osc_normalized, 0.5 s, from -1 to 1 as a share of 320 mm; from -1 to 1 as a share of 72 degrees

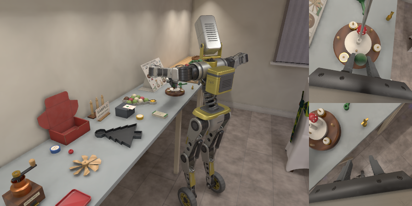R 378 -292 121, 37 0 -93, -1 -100 0, 50. L 517 -71 90, 26 -46 -85, -87 -50 0, 32. Base. Camera -970 1142 774, 76 -50 -41, -55 -83 -1

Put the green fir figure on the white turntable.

[0.000, 0.000, 0.000, 0.000, 0.000, 0.000, 0.09, 0.075, -0.042, -0.022, 0.000, 0.000, 0.000, 0.59, 0.000, 0.000, 0.000]
